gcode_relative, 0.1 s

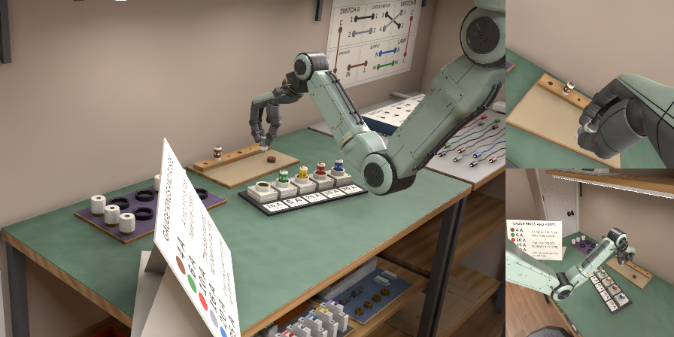R 667 -208 120, 1 -1 -100, 95 -31 1, 12, tips 19 40 149, 31 69 150, 8 72 150, -13 52 68. Base. Camera -130 1282 723, 45 -81 -38, -86 -51 8

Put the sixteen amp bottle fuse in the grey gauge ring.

G91 G1 X-11.7 Y19.1 Z-0.2 A0.0 B0.0 C0.0 S0.0
